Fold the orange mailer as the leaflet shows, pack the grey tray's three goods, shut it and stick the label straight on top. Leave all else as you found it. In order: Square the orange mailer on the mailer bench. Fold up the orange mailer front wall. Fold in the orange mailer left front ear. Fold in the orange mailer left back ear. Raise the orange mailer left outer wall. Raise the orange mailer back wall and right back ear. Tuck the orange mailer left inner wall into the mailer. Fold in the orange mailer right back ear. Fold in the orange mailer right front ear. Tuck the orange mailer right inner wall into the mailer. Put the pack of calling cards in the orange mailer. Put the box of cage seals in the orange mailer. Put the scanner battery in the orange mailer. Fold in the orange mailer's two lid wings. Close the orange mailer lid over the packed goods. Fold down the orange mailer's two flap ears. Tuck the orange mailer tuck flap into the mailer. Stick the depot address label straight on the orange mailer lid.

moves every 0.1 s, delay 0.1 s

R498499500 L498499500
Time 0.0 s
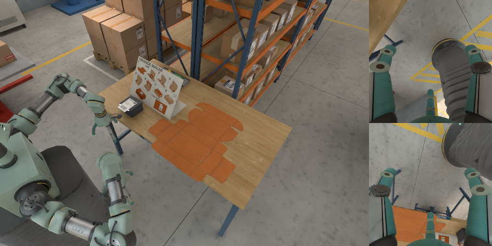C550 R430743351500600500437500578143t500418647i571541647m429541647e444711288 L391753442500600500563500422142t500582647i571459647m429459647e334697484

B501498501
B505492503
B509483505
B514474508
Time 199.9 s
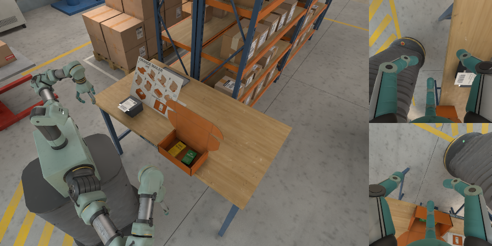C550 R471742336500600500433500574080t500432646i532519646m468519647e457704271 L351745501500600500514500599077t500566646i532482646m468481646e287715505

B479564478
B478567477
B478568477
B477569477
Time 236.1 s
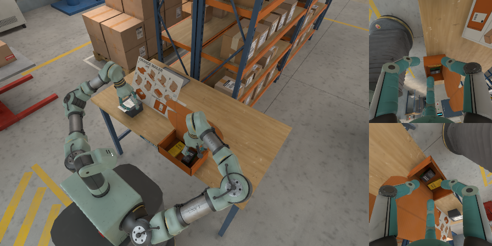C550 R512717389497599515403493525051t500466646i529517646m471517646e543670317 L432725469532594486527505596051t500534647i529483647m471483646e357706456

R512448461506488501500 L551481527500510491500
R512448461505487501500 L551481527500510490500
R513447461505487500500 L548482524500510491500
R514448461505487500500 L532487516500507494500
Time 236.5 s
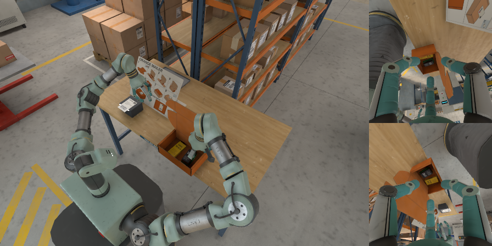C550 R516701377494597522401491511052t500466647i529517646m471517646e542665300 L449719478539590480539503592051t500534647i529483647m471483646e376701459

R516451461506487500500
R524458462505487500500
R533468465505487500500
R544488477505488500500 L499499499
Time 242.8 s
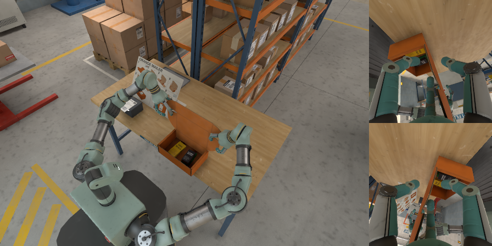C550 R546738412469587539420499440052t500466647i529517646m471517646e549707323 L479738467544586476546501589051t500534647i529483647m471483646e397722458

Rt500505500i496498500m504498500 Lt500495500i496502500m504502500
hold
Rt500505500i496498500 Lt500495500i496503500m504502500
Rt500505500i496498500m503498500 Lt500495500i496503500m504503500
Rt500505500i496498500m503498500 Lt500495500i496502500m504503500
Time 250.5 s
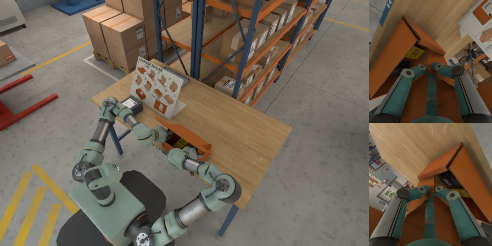C550 R520757408547569555414522546000t500490646i503504646m494501645e540694329 L480757440546569556440478577000t500510646i500495645m493501645e402716456

Rt500522486i473483476m527487478
Rt500508496i490493493m510495494
Rt500499500i501500500m499500500
Rt500498500i502501500m499501500
Rt500498499i503501499m498502499
Rt500497499i503501499m498502499
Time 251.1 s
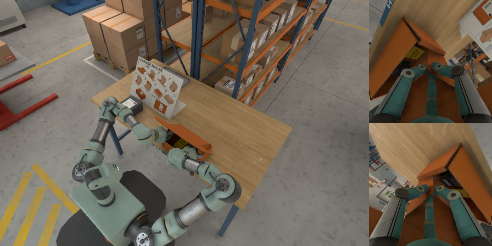C550 R519758408547569555414522545004t500486647i505506647m492502645e540694329 L480758441546569555440478577000t500510646i500495645m493501645e402716456

Rt500488500i513506500m489508501
Rt500478500i520510501m482512502
Rt500470499i525513501m477515502
Rt500478500i523512501m479514501
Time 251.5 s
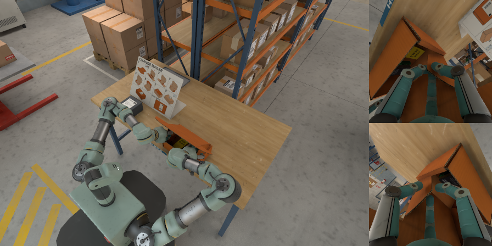C550 R519758408546570555413522545027t500474647i516511646m483508646e540694330 L480758441546569555440478577000t500510646i500495645m493501645e402716456

Rt500491500 Lm536515466
Rm492505500
Rt500502500
hold
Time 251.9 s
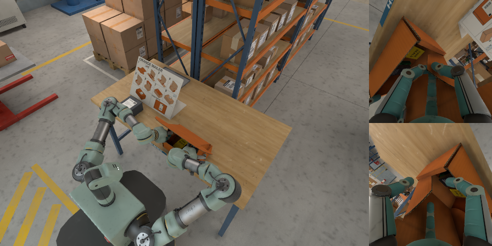C550 R519758408546570555413522545074t500454646i538522647m462522647e540694330 L480757441546569555440478577000t500510646i500495645m493501645e402716456

hold
R500498498
R499498498
R498497497
R497495496
R494490492
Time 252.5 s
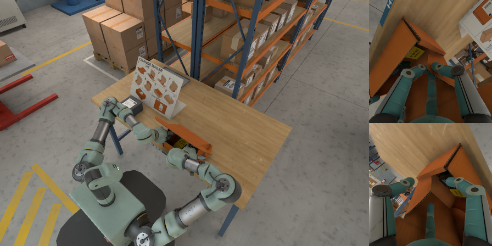C550 R519757407546570555413522545074t500455646i538522647m461522647e540694329 L480757441546569555440478577000t500510646i500495645m493501645e402716456

R491485489
R488481485
R489480480500500501500 Lt500473482m536515465
R500491467500500504500
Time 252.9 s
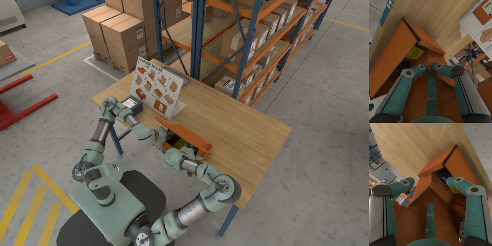C550 R516752403546570555413522545074t500455646i538522647m461522647e539691327 L480757441546569555440478577000t500510646i500495645m493501645e402716456

R514502453499500507500e521511449
R528507446498501510500e529523430 L501501498500501501500
R536503446497501513500e527531417
R542495451497501516500e522538412
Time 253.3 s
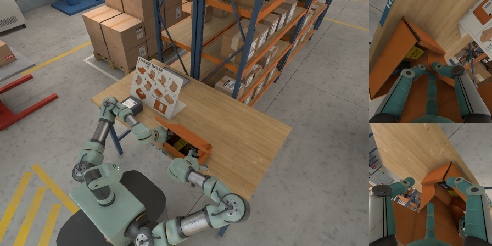C550 R521752387540574554412515545074t500455646i538522647m461522647e544693310 L480758440547569555440478577000t500511646i500495645m493501645e402716456

R546488458497500518500e512538418
R549484472496501519500
R551483488496501520500
R553483508496501520500
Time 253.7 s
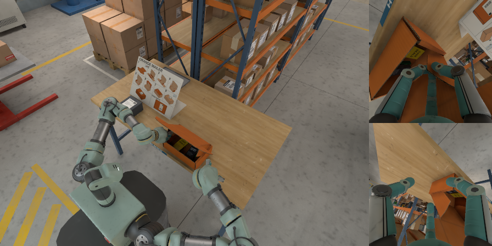C550 R538749373522584550411496546074t500455646i538522647m461522647e550706280 L480757440547569556440478577000t500511646i500495645m493501645e402716456

R553483525496500520500 Lm537514464
R545485540496500520500
R535488550496501520500
R526491553496501520500
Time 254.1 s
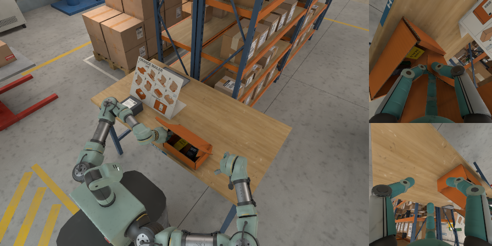C550 R554744380501589546414477546074t500455646i538522647m461522647e551709285 L480758440547569556440478577000t500511646i500495645m493501645e402716456

R522492552496501519500
R506493550497501518500
R484496548497502518500
R464498546497502518500 Lm534515468
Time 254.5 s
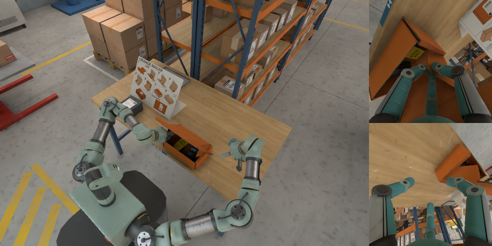C550 R561741401476588541424457549074t500455646i538522647m461522647e551706310 L480758440547569556440478577000t500511646i500495645m493501645e402716456

R455499544497502517500
R449501539498501515500
R445506532498501512500
R455507521499500508500
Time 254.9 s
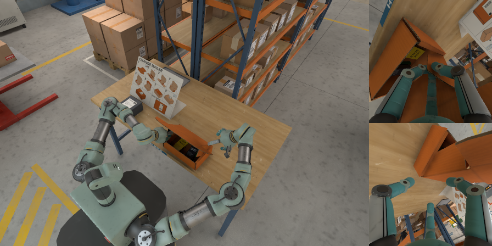C550 R544742417459583538436444552074t500455646i538522647m461522647e547708328 L480758440547569556441478577000t500511646i500495645m493501645e402716456

R474504510
hold
hold
hold
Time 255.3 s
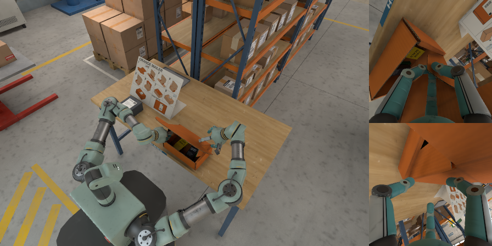C550 R535744421455581538439441553074t500455646i538522647m461522647e547711332 L480758440547569556441478577000t500511646i500495645m493501645e402716456

R500499498 Lm535515467
R499501497e500499499
R499504495
R497505494
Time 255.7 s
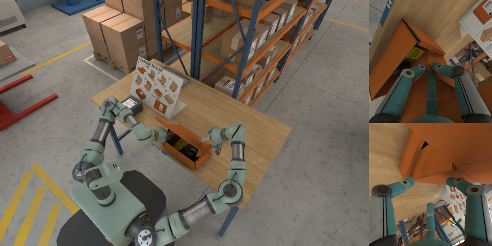C550 R535744421455581538439441552074t500455646i538522647m461522647e547711331 L480758440547569556441478577000t500511646i500495645m493501645e402716456

R496505493
R497503495
Ri502499500 L500500500
Ri503498500
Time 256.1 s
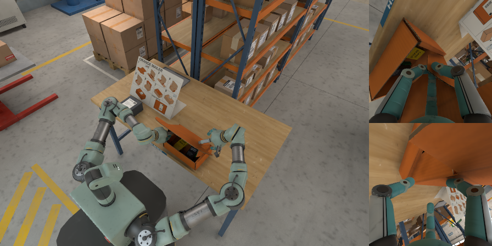C550 R534746419455581538439441552073t500455646i537524647m461522647e548711329 L480758440546569555441478577000t500511646i500495645m493501645e402716456

Ri504498500 Lt500474483m535515466
Lt500473482m534515468
Ri504497500 Lt500479487i477517477m528512477
Ri505497500 Lt500492496i491507494m511505494
Lt500501500i501500500m499500500e498498500
Ri504497500 Lt500502500i502499500m499499500
